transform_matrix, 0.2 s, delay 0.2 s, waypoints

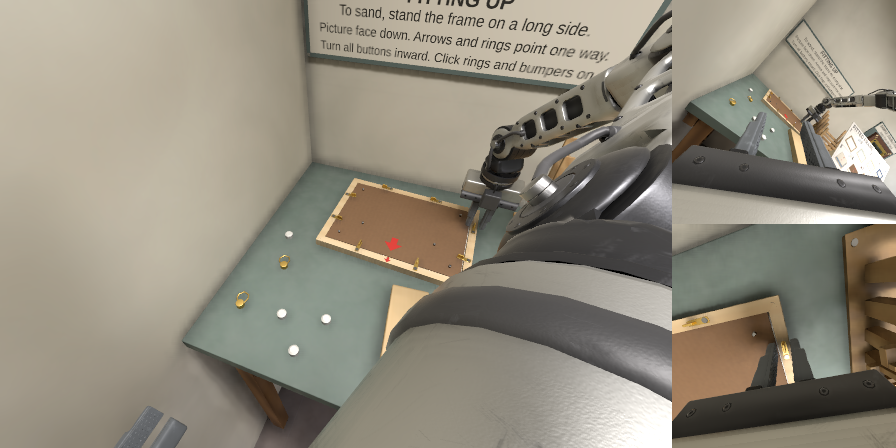R 191 -644 36, 0 0 -100, -94 -34 0, 19. L 283 18 151, 36 -93 0, -78 -30 55, 49. Base. Head -47 46. Camera 95 -59 540, 47 -51 -72, -73 -68 0
right matrix: 0.336 -0.942 0.000 0.191 -0.942 -0.336 0.001 -0.644 -0.001 0.000 -1.000 0.036; gripper: 0.019
left matrix: 0.513 -0.781 0.355 0.283 0.195 -0.297 -0.935 0.018 0.836 0.549 0.000 0.151; gripper: 0.049
base: 0.000 0.000 0.000
head: -0.825 0.801

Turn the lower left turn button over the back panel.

right matrix: 0.611 -0.791 -0.001 0.195 -0.791 -0.611 0.001 -0.641 -0.001 0.000 -1.000 0.033; gripper: 0.000
base: 0.000 0.000 0.001
head: -0.819 0.801
